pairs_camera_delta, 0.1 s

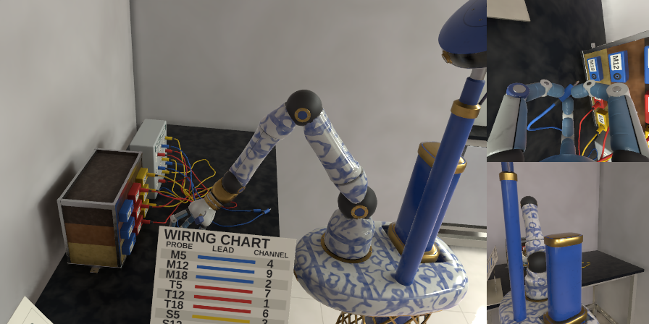R -208 231 1339, -72 68 13, -59 -70 40, 12, tips 0 -15 132, 12 7 131, -12 7 133. Base. Camera 990, 7 -86 -50

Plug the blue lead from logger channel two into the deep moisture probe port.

position x=-41 y=-9 z=+6 rotation rx=-1.0 ry=+10.9 rz=+7.0 grip=-12 thumb thumb_x=+0 thumb_y=+3 thumb_z=-2 index index_x=-1 index_y=-1 index_z=+0 middle middle_x=+2 middle_y=-4 middle_z=-2 | base forward=+0 left=+0 turn_left=+0.0
